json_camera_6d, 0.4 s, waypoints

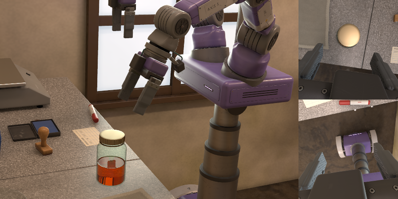R -87 -222 1604, -6 94 34, -41 -34 85, 94. L -44 6 1250, -45 88 13, -41 -33 85, 94. Camera 650, 6 -94 -34
{"right": {"position": [-0.087, -0.222, 1.604], "rotation": [-0.912, 0.089, -0.400, -0.405, -0.335, 0.851], "gripper": 0.094}, "left": {"position": [-0.044, 0.006, 1.250], "rotation": [-0.794, -0.333, -0.508, -0.405, -0.333, 0.851], "gripper": 0.094}}

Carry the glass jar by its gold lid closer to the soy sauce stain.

{"right": {"position": [-0.087, -0.222, 1.604], "rotation": [-0.912, 0.089, -0.400, -0.405, -0.335, 0.850], "gripper": 0.094}, "left": {"position": [-0.042, 0.004, 1.250], "rotation": [-0.795, -0.330, -0.509, -0.405, -0.335, 0.851], "gripper": 0.094}}
